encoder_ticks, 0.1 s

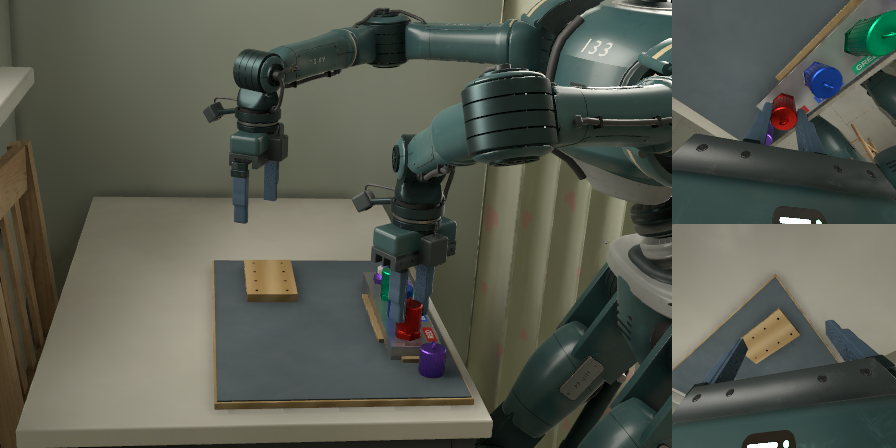R joints 85 36 -90 81 -93 86 -110, 538 -196 119, 0 0 -100, -43 -90 0, 110. L joints 98 30 -117 120 -96 67 -147, 347 94 69, 0 0 -100, -84 -54 0, 33. Torso joints 356. Base. Camera 625 1305 622, -13 -93 -33, -99 12 5
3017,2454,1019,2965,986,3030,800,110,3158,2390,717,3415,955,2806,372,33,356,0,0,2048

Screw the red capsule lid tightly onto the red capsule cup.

3015,2453,1018,2963,985,3028,800,110,3161,2386,707,3413,955,2796,173,15,357,0,0,2048
